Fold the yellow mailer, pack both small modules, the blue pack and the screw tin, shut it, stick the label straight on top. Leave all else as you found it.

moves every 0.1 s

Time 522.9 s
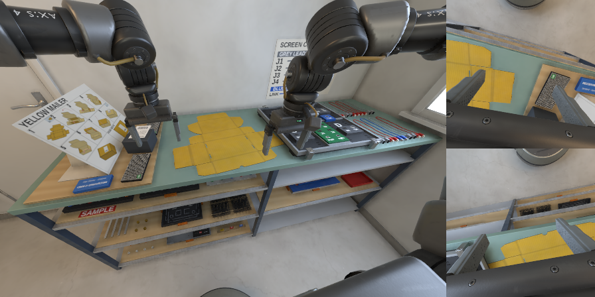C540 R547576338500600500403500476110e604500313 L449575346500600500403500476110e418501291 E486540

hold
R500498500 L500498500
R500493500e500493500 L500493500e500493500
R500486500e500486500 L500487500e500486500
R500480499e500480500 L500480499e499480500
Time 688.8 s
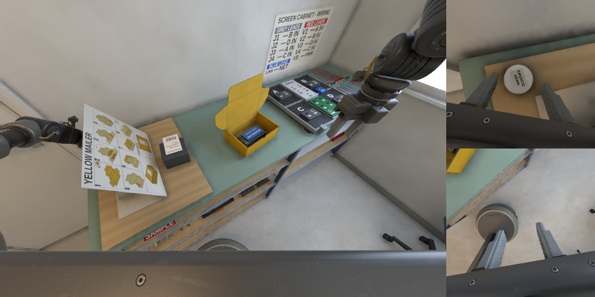C552 R590585328499600500599501512050e632504285 L338653379497585553600498508071e359563290 E500552

L500512508
L500511507500500500495
L500508505
L500505503500499500470
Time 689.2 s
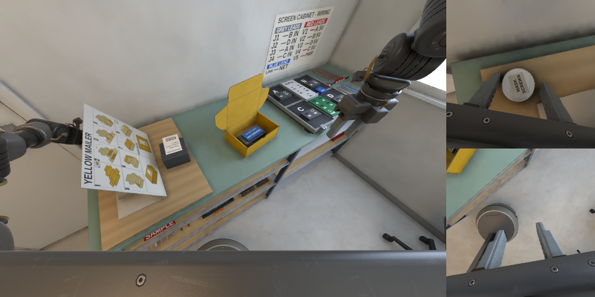C552 R590585328499600500599501512050e632504285 L338657382497585553600498508059e363567294 E500552

hold
hold
hold
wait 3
L500476488
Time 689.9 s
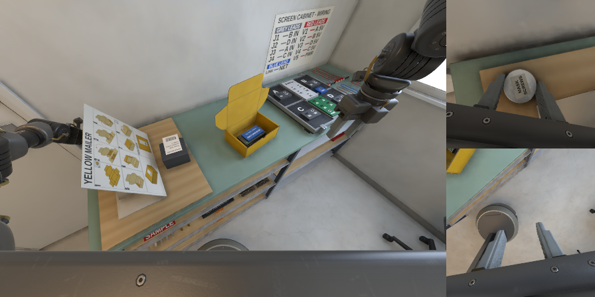C552 R590585328499600500599501512050e632504285 L338657382497585553600498509050e363568294 E500552

L501452477
L501435470e466451456
L502433471e475457459
L501432476
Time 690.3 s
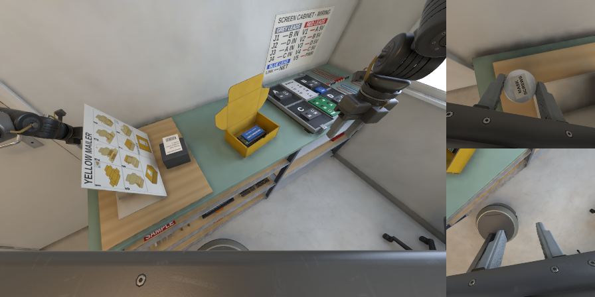C552 R590585328499600499599501512050e632504285 L339639374496585553600498509050e352552279 E500552

L500432481
L500433486
L501432487499501500500
L507431487
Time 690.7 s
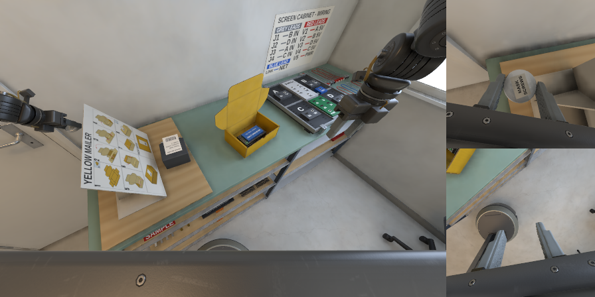C552 R590585328499600499599501512050e632504284 L339609366497585553600498509050e347542268 E500552

L515433488499502500500
L529438490500504500500
L542446492500505500500e503478497
L554457495499506500500
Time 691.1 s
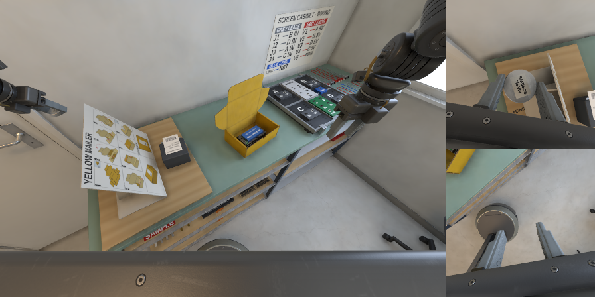C552 R590585328499600500599501512050e632504285 L349585362499584554600498505050e347534264 E500552

L562466497499507500500
L567474498499508500500
L569479498499508500500
L570482499500508499500e514474515
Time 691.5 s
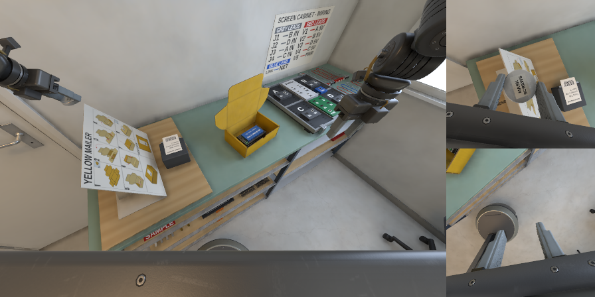C552 R589585328499600500599501512050e632504285 L374574361504585553600499495050e351527269 E500552

L570482499500509499500e517470516
L567483499500508500500e519471518
L562485499499507500500
L540491499499505500500
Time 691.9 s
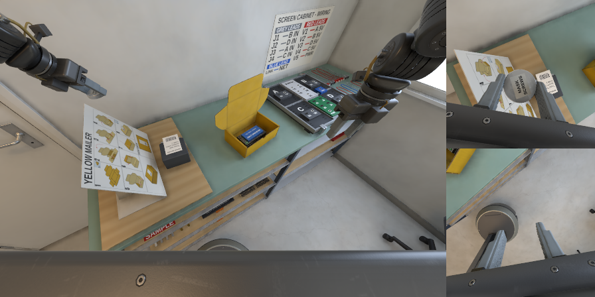C552 R589585328499600500599501512050e632504285 L397568361508585553599499486050e358516276 E500552

L517496500
hold
hold
L499500499
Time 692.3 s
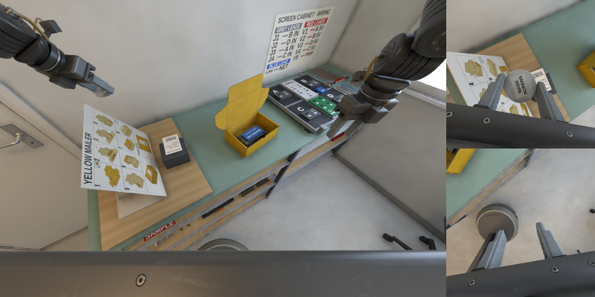C552 R590585328499600500599501512050e632504285 L404566360510585551598498483050e360515278 E500552

B500500498
B499500492
B498500482
B497500471
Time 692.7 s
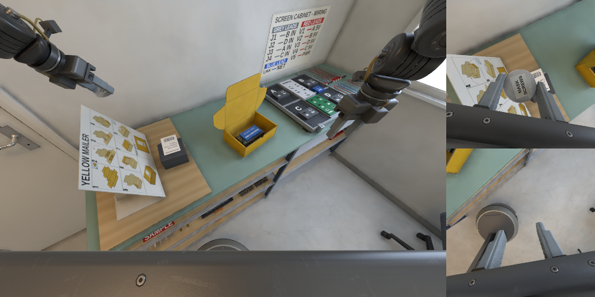C552 R590585328499600499599501512050e632504283 L404567360511585551598498483050e360515279 E500552

L501499500 B497500462
R502500499 L502499500 B496500454
R502500499 B494500446
B493500438
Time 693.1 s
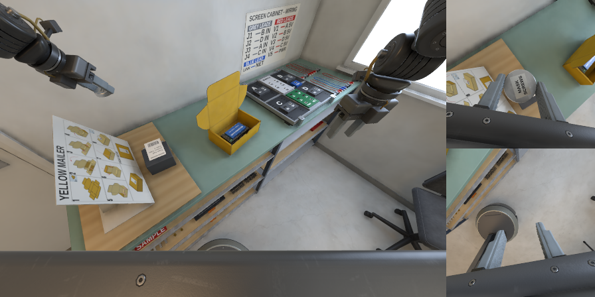C552 R590585328499600499599501512050e632504284 L404567361511585551598498483050e360515278 E500552

R501500498 L501499499 B493500432
L501499499 B493500426
R501500499 B492501423
B492501419
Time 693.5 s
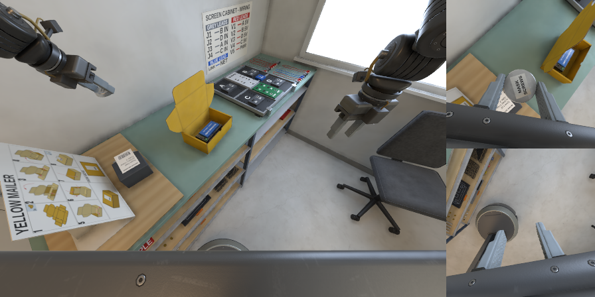C552 R590585328499600500599501512050e632504284 L404566361510585551598498483050e360515278 E500552

L501500500 B492501418
B491501417
B491501415
B492501417
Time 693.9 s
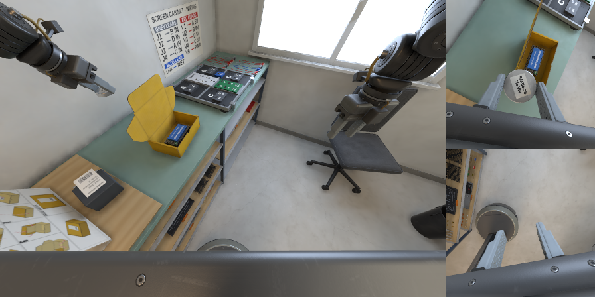C552 R590585328499600499599501512050e632504284 L405567361510585551598498483050e360515278 E500552

L500499499 B492501420
B492501424
B493500429
B493500435
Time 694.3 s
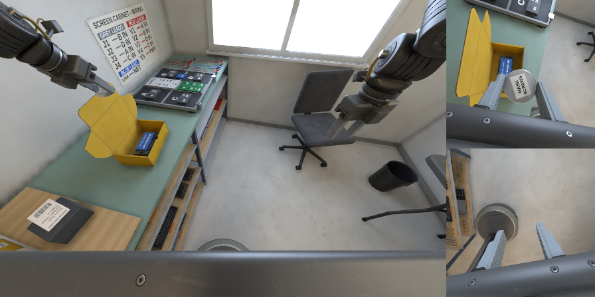C552 R590585328499600500599501512050e632504284 L405566361510585551598499483050e360515278 E500552

B494500441
L498500499 B495500448
B496500457
R499500501 B496500466
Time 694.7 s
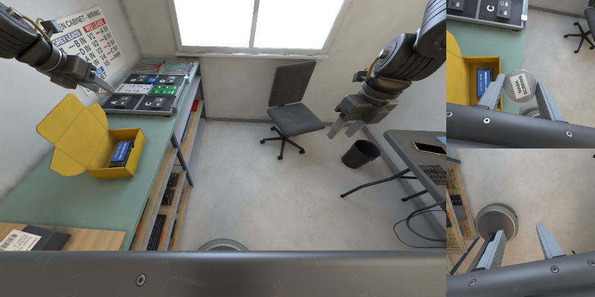C552 R590585328499600500599501512050e632504284 L404566361510585551598499483050e359515278 E500552

B497500475
L498500499 B498500485
R498499501 B500500494
L498500499 B505500500
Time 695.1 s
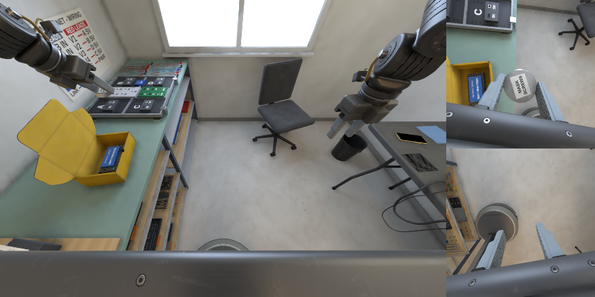C552 R590585328499600500599501512050e632504285 L404566361510585552598499483050e359515278 E500552

B512500502
B520500502
B528500502
B537500502
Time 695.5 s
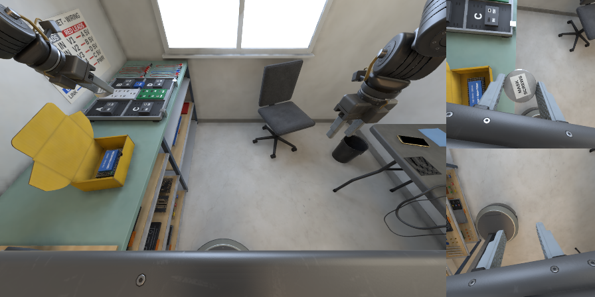C552 R590585328499600500599501512050e632504286 L404566361510585552598499483050e359515279 E500552

B544500502
B550500502
B556500502
B561500502
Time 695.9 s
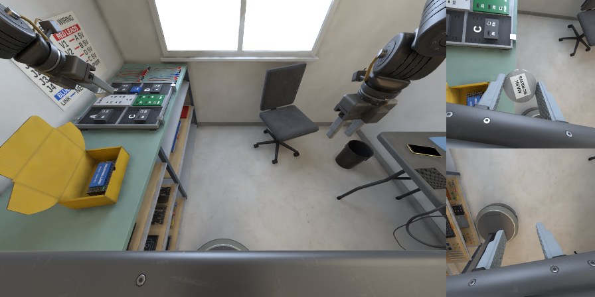C552 R589585328499600500599501512050e632504288 L404566360510585552598499483050e359515281 E500552

R500501501 B566500501
B568500501
B571500501
B574500501
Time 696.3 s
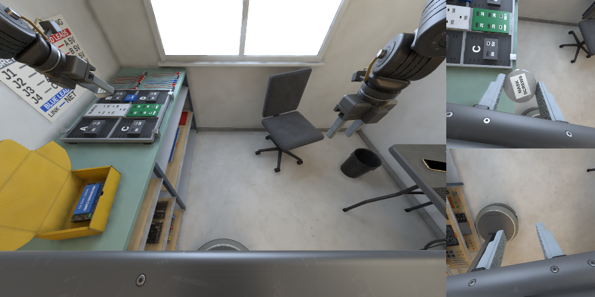C552 R589585328499600500599501512050e632504289 L404567360510585551598499483050e359515281 E500552

B573500501
B573500501
B570500501
B568500501
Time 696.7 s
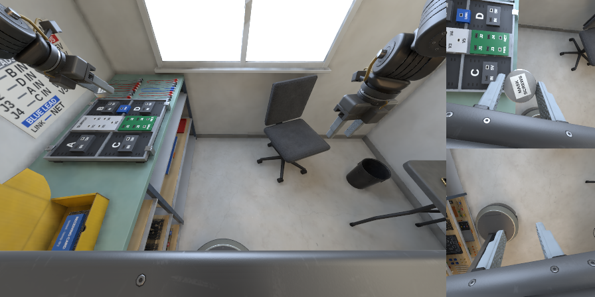C552 R589585328499600499599501512050e632504284 L404567360510585551598498483050e359515277 E500552

B564500501
B560500501
B554500501
B548500501
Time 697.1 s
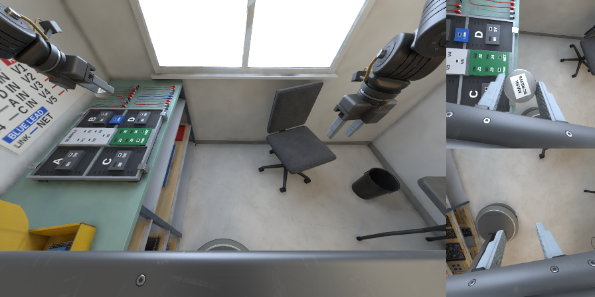C552 R589585328499600499599501512050e632504287 L404567360510585551598498483050e359515280 E500552

B542500500
B535500500
B527500500
B518500500
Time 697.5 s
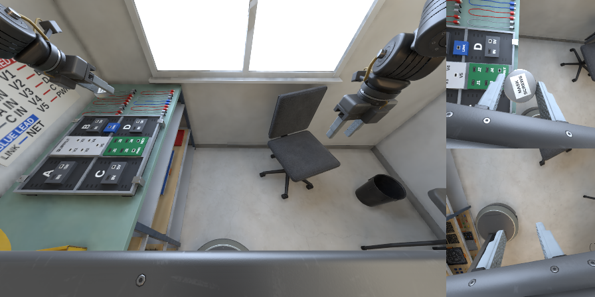C552 R589585328499600499599501512050e632504284 L404567360510585551598498483050e359515277 E500552

B511500500
hold
hold
hold
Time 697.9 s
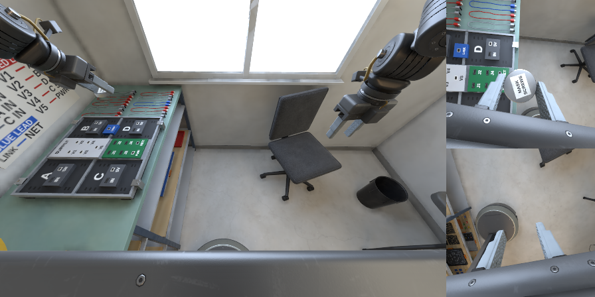C552 R589585328499600499599501512050e632504284 L404567360510585551598498483050e359515277 E500552

hold
hold
hold
hold
